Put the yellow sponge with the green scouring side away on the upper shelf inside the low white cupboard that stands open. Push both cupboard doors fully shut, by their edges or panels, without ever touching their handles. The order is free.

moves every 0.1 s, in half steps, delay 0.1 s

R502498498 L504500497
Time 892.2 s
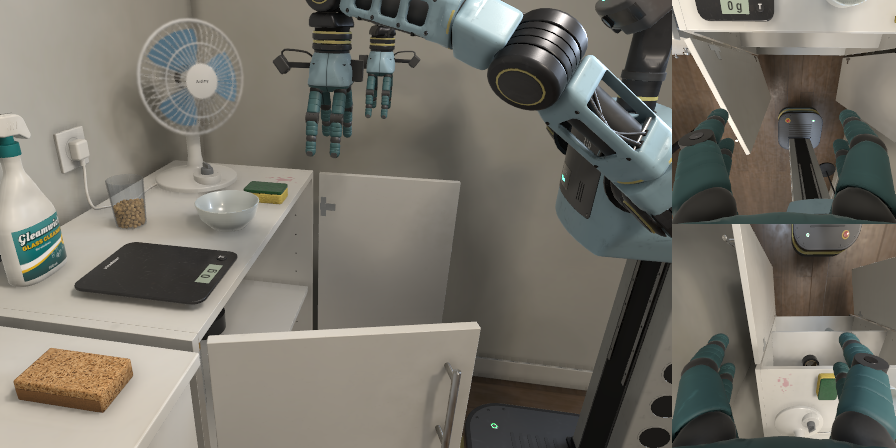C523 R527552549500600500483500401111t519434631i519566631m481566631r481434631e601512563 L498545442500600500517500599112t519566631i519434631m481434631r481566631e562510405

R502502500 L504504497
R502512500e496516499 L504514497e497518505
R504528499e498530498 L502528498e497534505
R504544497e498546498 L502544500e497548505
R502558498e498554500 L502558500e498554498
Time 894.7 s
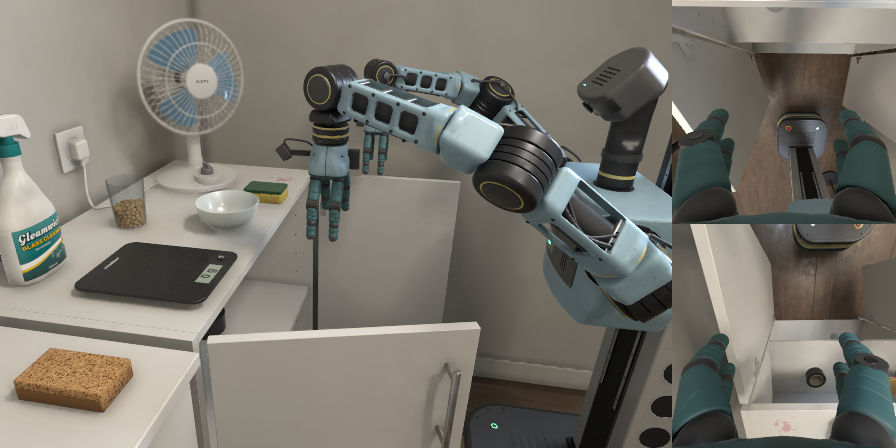C523 R527587549500600500483500401111t519434631i519566631m481566631r481434631e601547563 L498580442500600500517500599112t519566631i519434631m481434631r481566631e562545405

R426484460505500530500t500512503i500481504m500481504r500519504 Lt500488500i500512500m500512500r500488500
R406482449506500537500t500504499i500496499m500496499r500504499 Lt500489500i500511500m500511500r500489500
R393480443508500543500 Lt500489500i500511500m500511500r500489500
R386478441508500547500t500500498i500503497m500503497r500497497 Lt500498500i500504500m500504500r500496500
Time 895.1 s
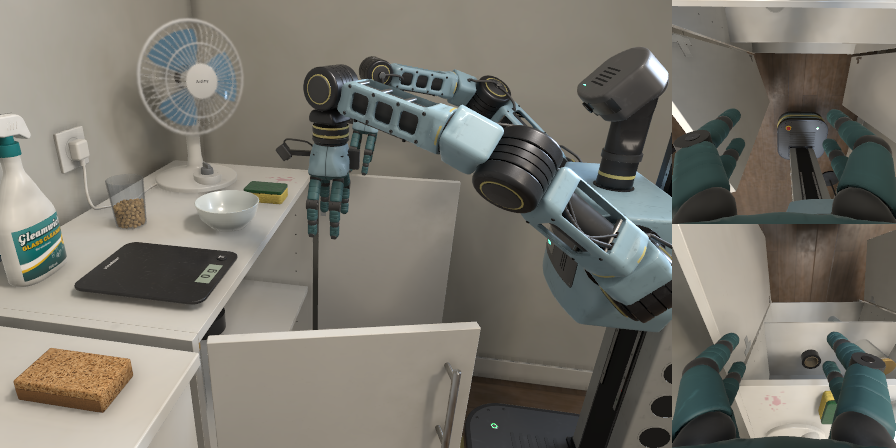C523 R514585544485599503483500401093t519444632i519554633m481554633r481446633e597547559 L498580442500600500517500599087t519551631i519448631m481448631r481552631e562545405

R384478441508500547500t500504501i500494501m500494501r500506501 Lt500489500i500518500m500518500r500482500
R384478441508500547500t500516502i500476502m500476502r500524502 Lt500497500i500504500m500504500r500496500
R384478441508500547500t500500499i500499500m500499500r500501500 Li500503500m500503500r500497500
R384478441507500550500t500495498i500506498m500506498r500494498 Li500497499m500497499r500503499
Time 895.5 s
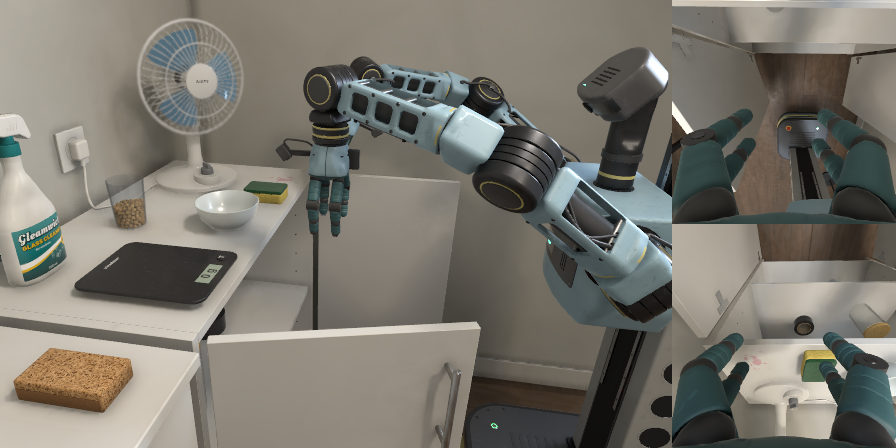C523 R495581535461592507483501401076t519453633i519545633m481545633r481455633e590547550 L498580442500600500517500599068t519543631i519459632m481459632r481541632e562545404

R386478441507500550500t500492499
R388478442506500548500
R404480450507498541500
R424486460506500534500i500501500m500501500r500499500
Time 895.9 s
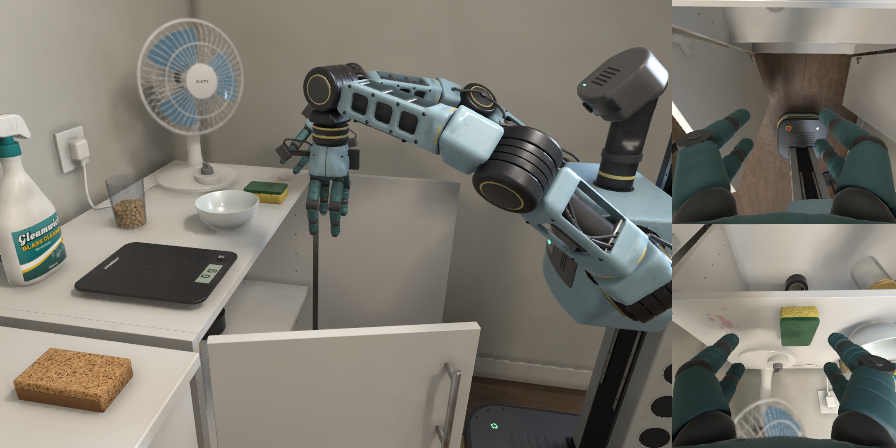C523 R475578525440579510483500401093t519445631i519554631m481554631r481445631e583549540 L498580442500600500517500599072t519544631i519456631m481456631r481544631e562545404

R453490474504500522500
hold
hold
hold
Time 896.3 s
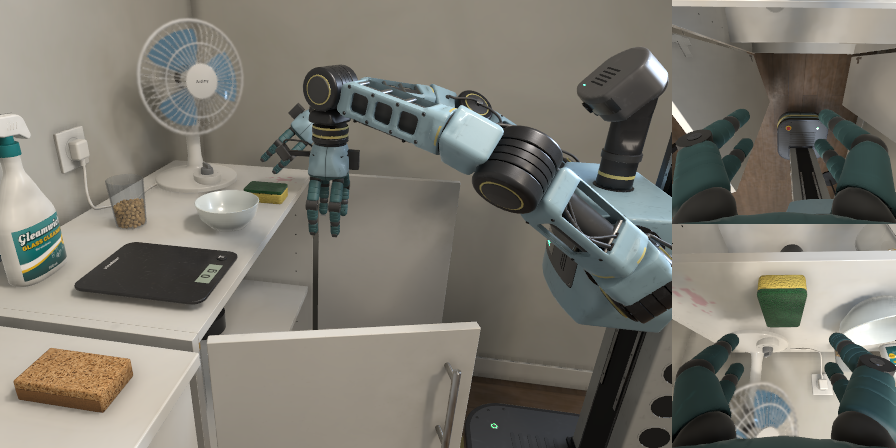C523 R467576521431571512483500401094t519445631i519555631m481555631r481445631e578552533 L498580442500600500517500599072t519544631i519456631m481456631r481544631e562545404

hold
R502500502500500502500
hold
hold
R504498499 L504500499
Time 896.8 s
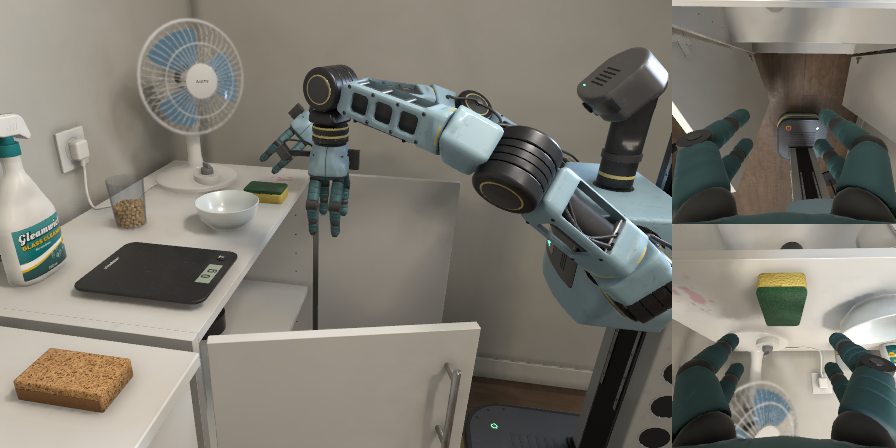C523 R467576521430571512483500401094t519445631i519555631m481555631r481445631e578552533 L498580442500600500517500599072t519544631i519456631m481456631r481544631e562545404

hold
L504498499
L504498499
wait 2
R494520503t500504500i500495500m500495500r500505500
R485542505
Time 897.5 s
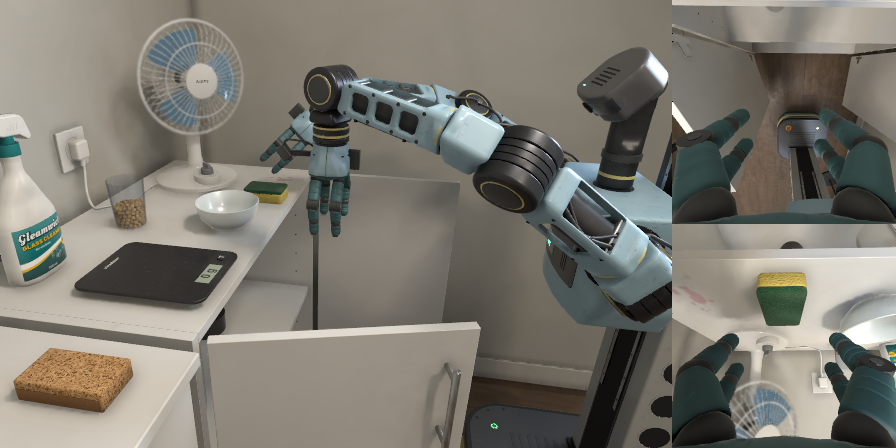C523 R467576521430571512483500401094t519445631i519555631m481555631r481445631e578552533 L498580442500600500517500599072t519544631i519456631m481456631r481544631e562545404

R475566506t500504500i500495500m500495500r500505500
R470574505t500504500i500496500m500496500r500504500
R472572505t500506500i500489501m500489501r500511501
R476564504t500502500i500498500m500498500r500502500
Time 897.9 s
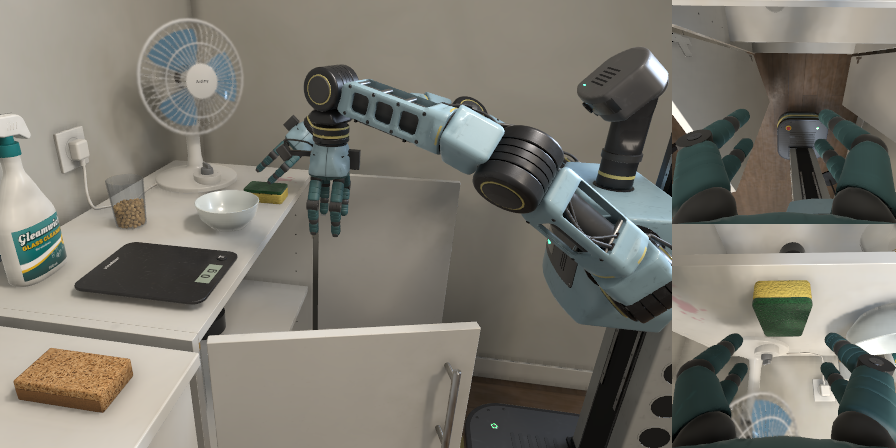C523 R463584522430571512483500401084t519450631i519550631m481550631r481450631e576557533 L498580442500600500517500599072t519544631i519456631m481456631r481544631e562545404

R481552505t500507500i500489500m500489500r500511500
R487542504t500499500i500503500m500503500r500497500
R492526501
hold
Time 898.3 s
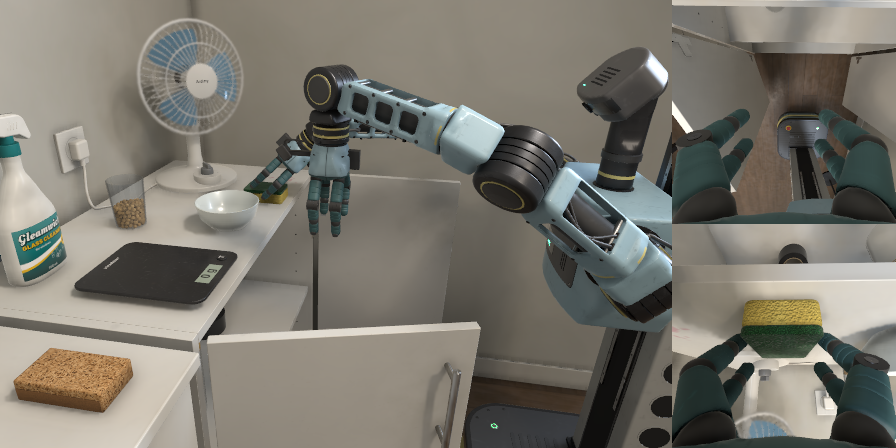C523 R459594523430571512483500401071t519455631i519542631m481542631r481458631e573563531 L498580442500600500517500599072t519544631i519456631m481456631r481544631e562545404

hold
hold
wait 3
R506498501
R508498501
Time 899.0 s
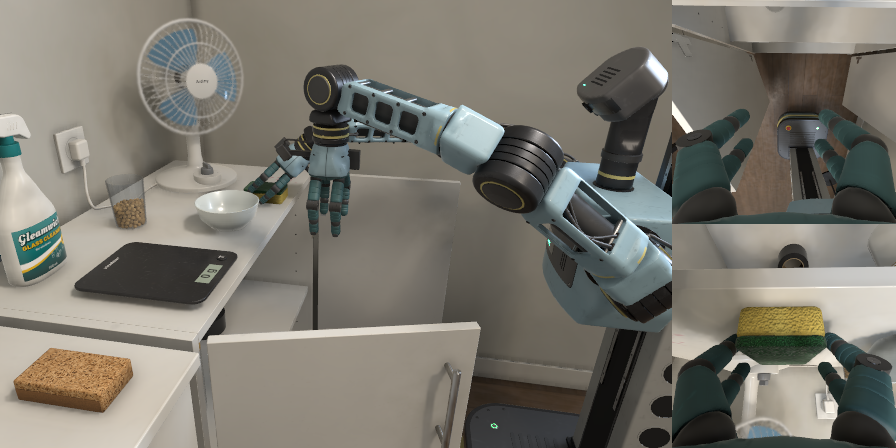C523 R458596523430571512483500401079t519452631i519548632m481548632r481452632e572564530 L498580442500600500517500599072t519544631i519456631m481456631r481544631e562545404

hold
R506498501500498500500
hold
hold
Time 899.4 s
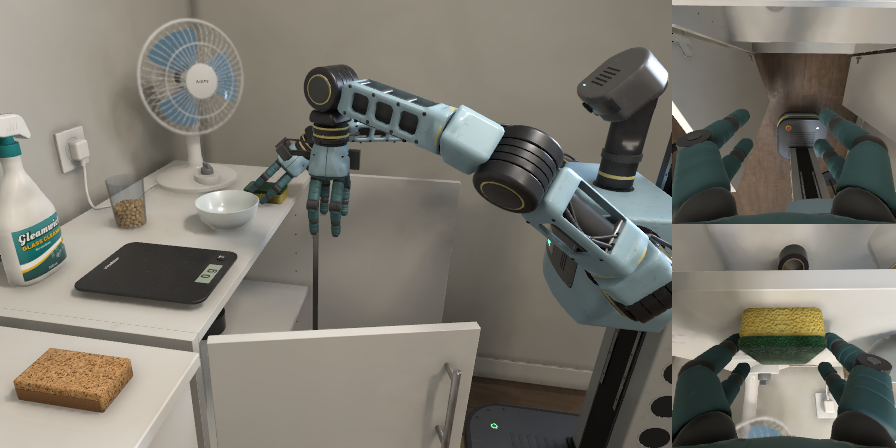C523 R459596523430571512483500401079t519452631i519548632m481548632r481452632e573563531 L498580442500600500517500599072t519544631i519456631m481456631r481544631e562545404

hold
Rt500511500i500489500m500489500r500511500
hold
Rt500511499i500490499m500490499r500510499
Rt500510499i500489499m500489499r500511499
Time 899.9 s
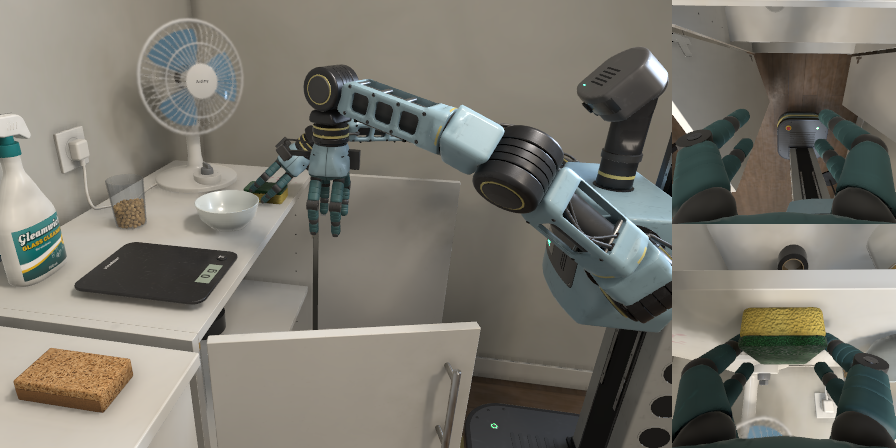C523 R459596523430571511484500401064t519460631i519541632m481541632r481459632e573563532 L498580442500600500517500599072t519544631i519456631m481456631r481544631e562545404

Rt500503499i500495499m500496499r500504499
Rt500508499i500487499m500489499r500511499
Rt500513498i500481497m500484497r500516497
Ri500481497m500484497r500516497
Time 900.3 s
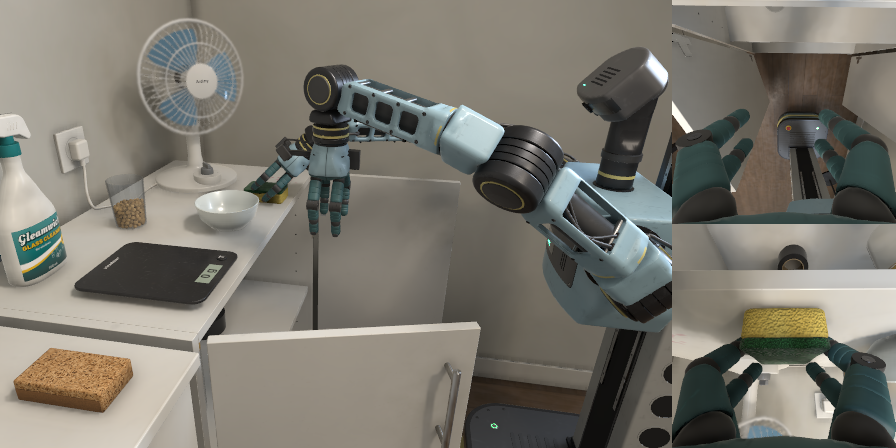C523 R459596523430571512484500401054t519465631i519536631m481532631r481468631e573563532 L498580442500600500517500599072t519544631i519456631m481456631r481544631e562545404

R506488499t500513498i500481496m500487497r500513497 L504496485500504502500
R512466498i500485497m500494499r500506499 L505490459503512504500
R529448491t500508500i500490499m500500501r500500501 L509482423505522507500
R555440480500498502500t500506500i500493499m500503502r500497502e540434534 L512474392506532511500
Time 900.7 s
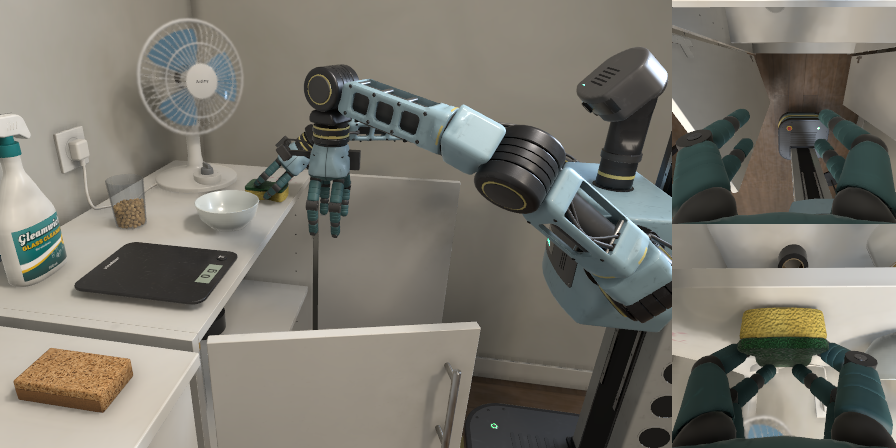C523 R459594523430571511484500401036t519474630i519526630m481516628r481484628e573563532 L498580440500600500519500598072t519544631i519456631m481456631r481544631e562545402

R582454470501494504500t500505500i500494499m500505502r500495502e557424561 L512470372508540513500
R603476460501492504500i500494499e570428573 L513468364508544513500
R608496447499490504500t500504499i500495499m500504501r500496501 L513470362508544513500
R601506430499490504500i500495500m500503501r500497501 L511470362506544513500
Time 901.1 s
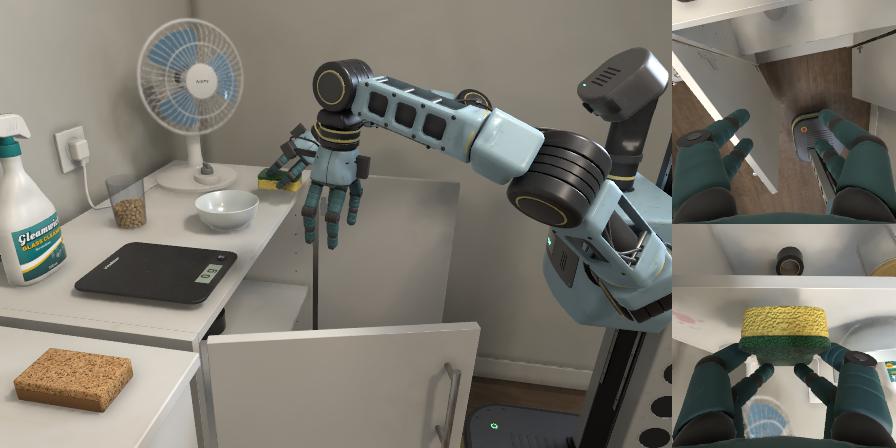C523 R470586519428569511486500401038t519473631i519528631m481520630r481480630e581551540 L499576421493600505538497592072t519544631i519456631m481456631r481544631e568543384

R586510410499488504500t500504500m500503501r500497501 L510470360506544513500e537518419
R565510395501488504500t500504500i500495500m500503501 L510468360507544515500e534520429
R549510386501488504500i500494499r500498500 L510468360509544515500e530522440
R536510382501490504500t500504499 L510470360506544513500e522524452
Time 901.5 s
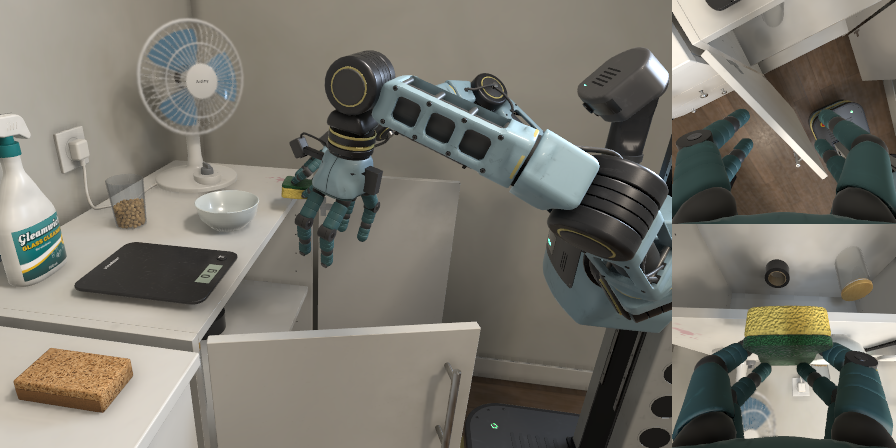C523 R484587506426567506492500400042t519472632i519531632m481523631r481477631e589543544 L501571399488598513560497580072t519544631i519456631m481456631r481544631e575545369

R528508392499490504500 L510472372506540511500e513520467
R523506409499492504500m500501500r500499500 L510476393504532510500e505514481
R516504438 L507482426503524508500
R511502468i500494499 L505488461
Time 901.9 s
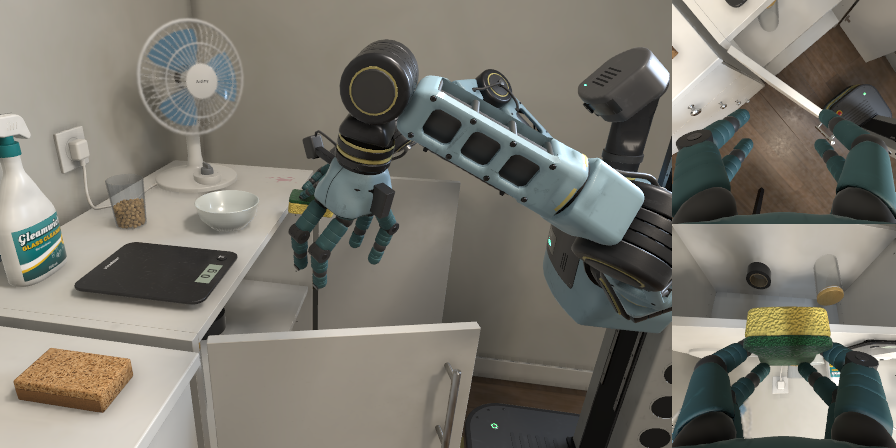C523 R489589487424565502497500400043t519472631i519531632m481524631r481476631e588541536 L502566377485597520577499564072t519544631i519456631m481456631r481544631e578549361

hold
hold
hold
hold
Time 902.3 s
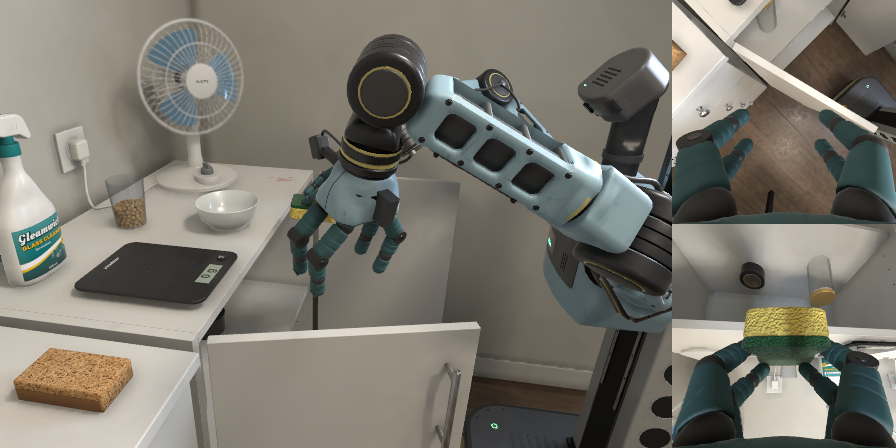C523 R490589483423564502498500400043t519472631i519532632m481525631r481476631e588540534 L502565372484596522581500559072t519544631i519456631m481456631r481544631e578550361

hold
hold
R500498502 L501496504
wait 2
L503498504
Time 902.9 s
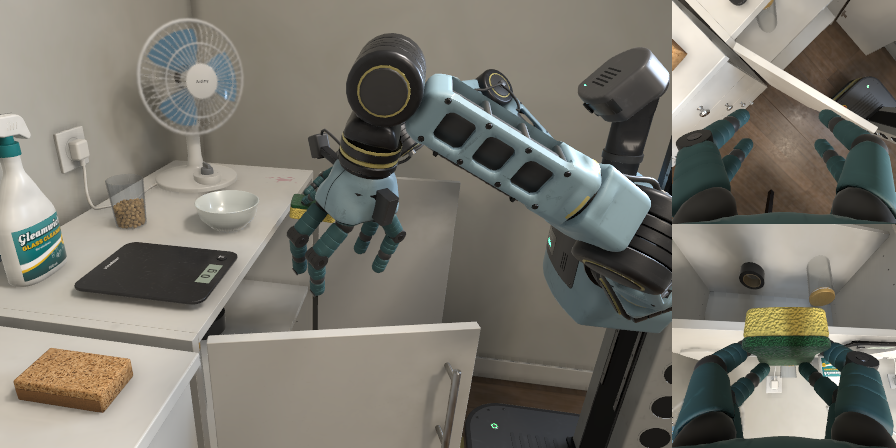C523 R490589483424564501498500400043t519472631i519532632m481525631r481476631e588540533 L502565372484596522581500559072t519544631i519456631m481456631r481544631e578549361

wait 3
R502502502 L502502502
R502510502e498512498 L502510502e498510502
R502522502e498526498 L504522501e498522502
R502536502e500542498 L504536501e497538505
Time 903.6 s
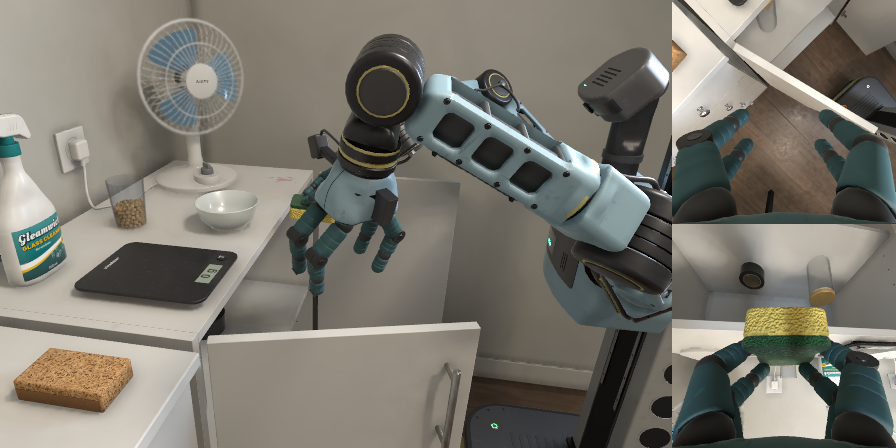C523 R490589483423564501498500400043t519472631i519532632m481525631r481476631e588541533 L502565372484596522581500559072t519544631i519456631m481456631r481544631e578550361

R502550502e498552498 L502548502e496552503
R502562502e498558498 L502560502e499560496
R502566502e496560499 L502566502e501562494
R502562502e496560499 L502562502e501560496
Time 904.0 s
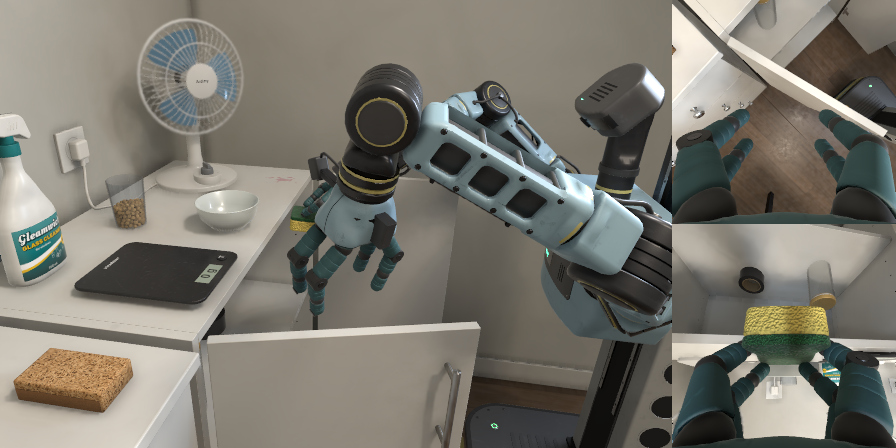C523 R490597483424564501498500400043t519472631i519532632m481525631r481476631e588548533 L502573372484596522581500559072t519544631i519456631m481456631r481544631e578557361

R502558502e498558500 L504558501e500558500
R502554502e498558500 L505554503e498556502
R502556502e498558500 L503554504e498556502
R502552502e498556500 L502552502e496554503
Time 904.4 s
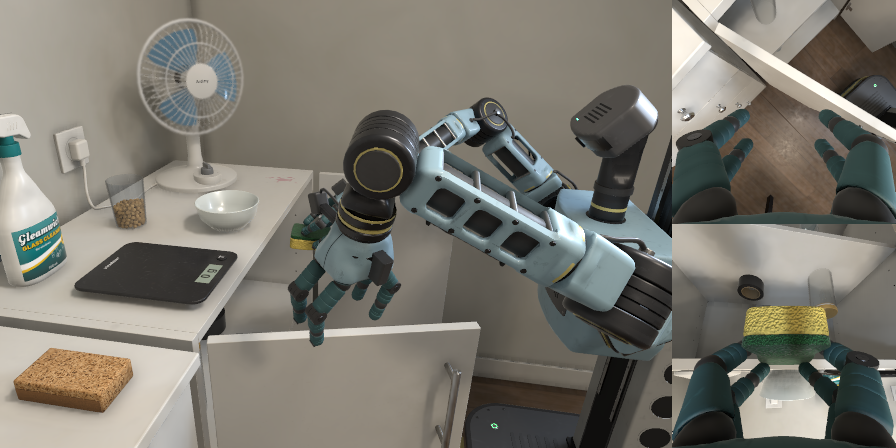C523 R490607483423564501498500400043t519472631i519532632m481525631r481476631e587557533 L502583372484596522581500559072t519544631i519456631m481456631r481544631e578567360

R502552502e498554498 L502552502e496554503
R502550502e500554498 L502550502e496554503
R502550502e500554498 L502550502e496554503
R502550502e498556500 L502550502e496554503
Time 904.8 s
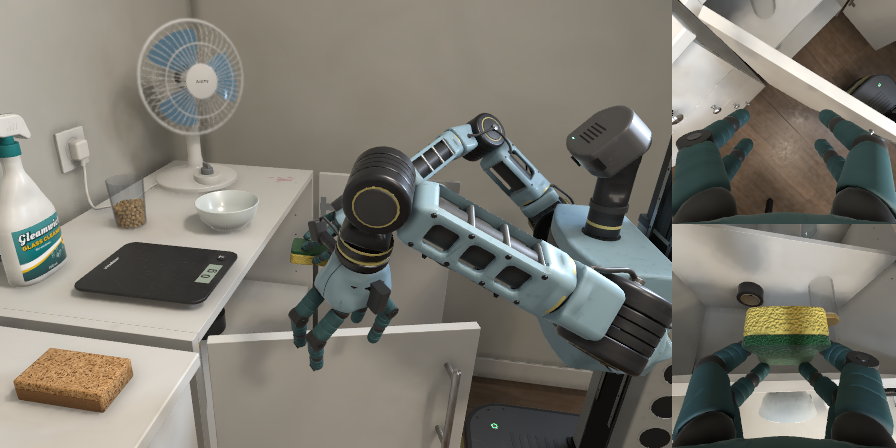C523 R490616483424564501498500400043t519472631i519532632m481525631r481476631e587566533 L502592372484596522581500559072t519544631i519456631m481456631r481544631e578575360

R502550502e498556500 L502550502e496552503
R502552502e498556500 L502552502e498552502
R502554502e498556498 L502552502e498554502
R502552502e500556498 L502552502e498554502
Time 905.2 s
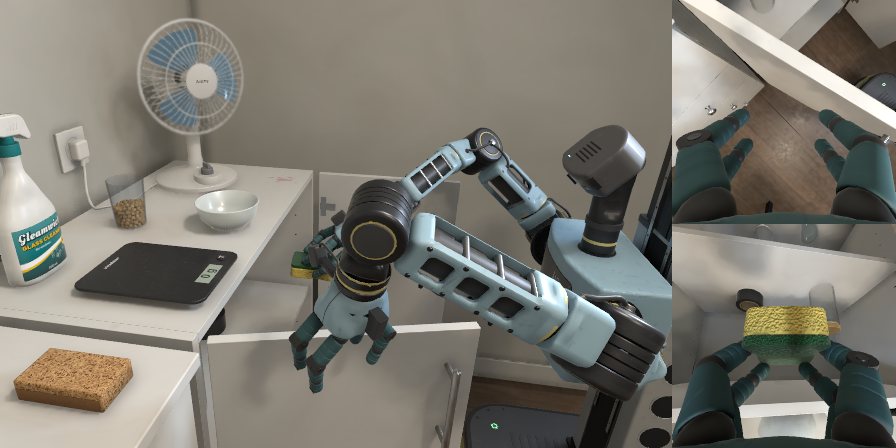C523 R490625483424564501498500400043t519472631i519532632m481525631r481476631e587575533 L502601372484596522581500559072t519544631i519456631m481456631r481544631e578584360

R502550502e500556498 L502550502e497554505
R502544502e500556500 L504544501e495552509
R502534502e500546500 L504532501e493542509
Re500530500 L502518502e495526509
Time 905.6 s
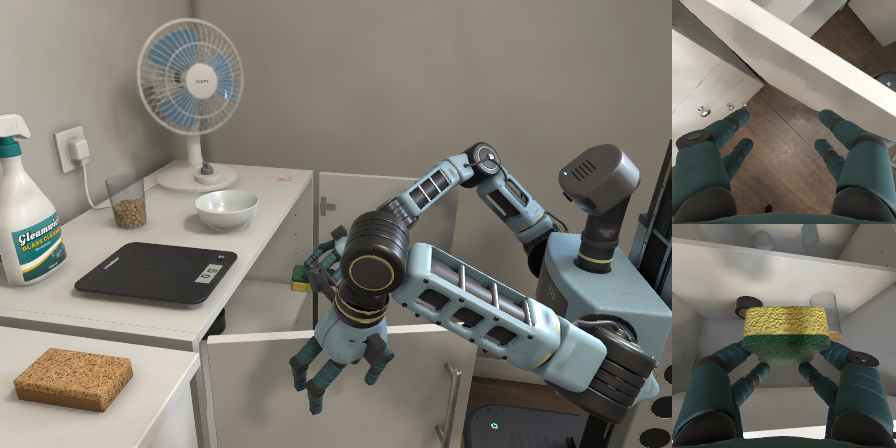C523 R490633483424564501498500400043t519472631i519532632m481525631r481476631e588584533 L502609372484596522581500559072t519544631i519456631m481456631r481544631e578593361

hold
hold
hold
R490518514
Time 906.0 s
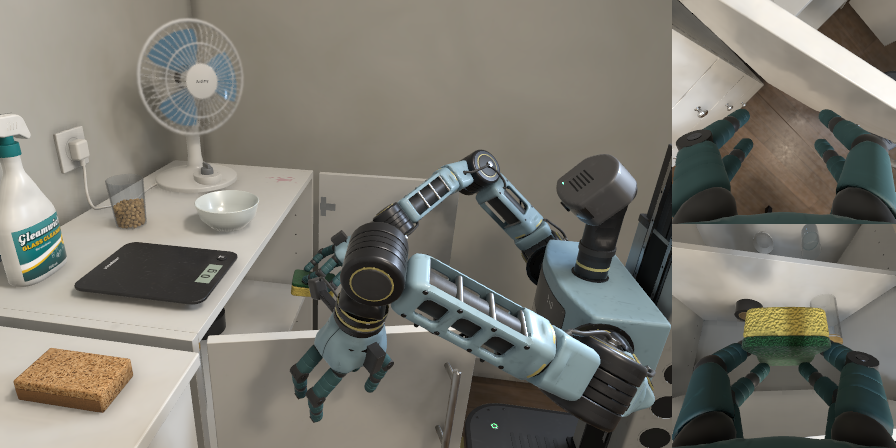C523 R490635483423564501498500400043t519472631i519532632m481525631r481476631e588587533 L502611372484596522581500559072t519544631i519456631m481456631r481544631e578596362

R477538530
R460560552e472540525
R450576563e460566541
R444586573e455588555
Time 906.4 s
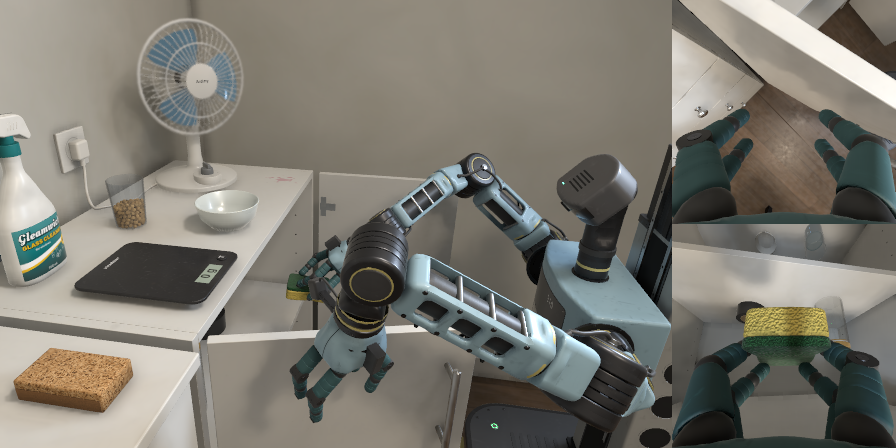C523 R485642488424564501498500400043t519472631i519532632m481525631r481476631e586590535 L502611372484596522581500559072t519544631i519456631m481456631r481544631e578596362

R440590575e456596552
R440590577500500502500e462590539
R440590577e469590532
R440592577
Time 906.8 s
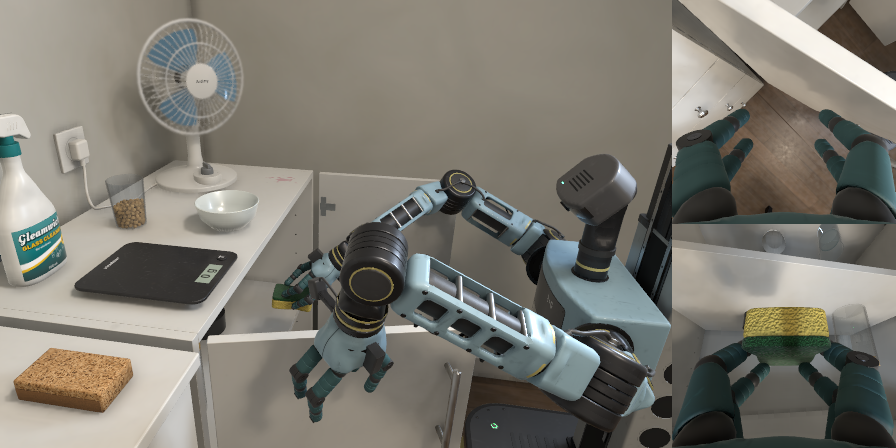C523 R475656500424565501498500400043t519472631i519532632m481525631r481476631e579604543 L502611372484596522581500559072t519544631i519456631m481456631r481544631e578596362

R441592579
R440592577
R440590575
R441588571
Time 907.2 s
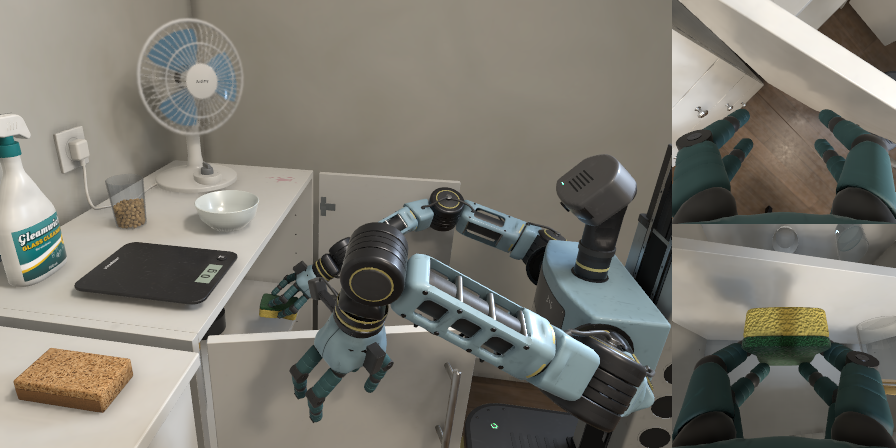C523 R465672513424565501498500400043t519472631i519532632m481525631r481476631e575617546 L502611372484596522581500559072t519544631i519456631m481456631r481544631e578596362

R446584564
R456574548
R467562530
R476546514
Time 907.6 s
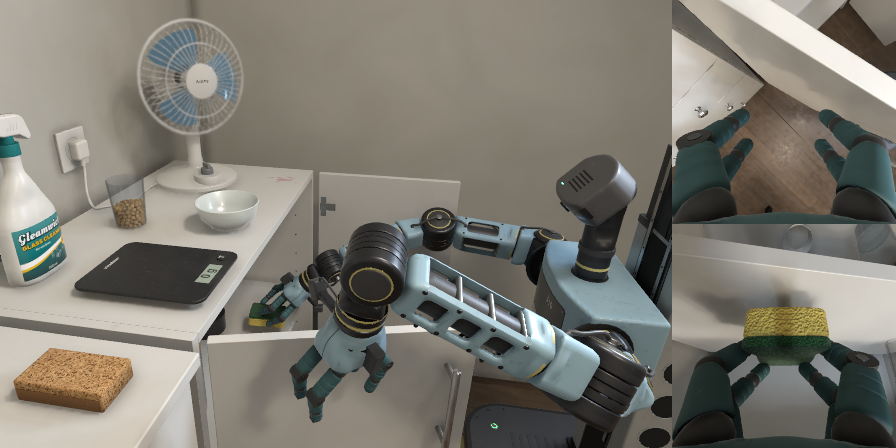C523 R457686522424565501498500400043t519472631i519532632m481525631r481476631e571630542 L502612372484596522581500559072t519544631i519456631m481456631r481544631e578596362

R485534505
hold
R498508500
hold
